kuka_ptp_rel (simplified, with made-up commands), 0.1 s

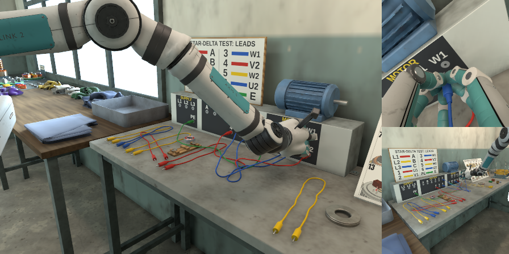R joints 15 73 61 -59 -42 -140, 930 -90 107, 90 34 -27, -26 -9 -96, 7, tips 0 -9 142, 10 -3 145, 9 9 143, -9 9 143, -10 -3 146. Torso joints 701. Camera 290 -667 403, 40 86 -31, 91 -42 -1

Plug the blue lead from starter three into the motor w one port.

PTP_REL {A1 -0.04, A2 0.09, A3 -0.18, A4 -0.05, A5 0.07, A6 0.10}
GRIP(8.5)
